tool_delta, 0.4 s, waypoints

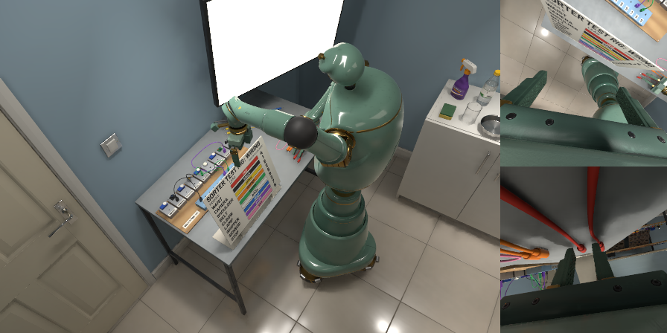R 116 1469 1290, -45 57 -69, 84 0 -55, 27. L -124 988 894, 0 100 0, 32 0 95, 110. Base. Camera 1487, -7 77 64, 100 10 0

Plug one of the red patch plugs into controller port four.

R495497509500500500494 L500500500 B500500500
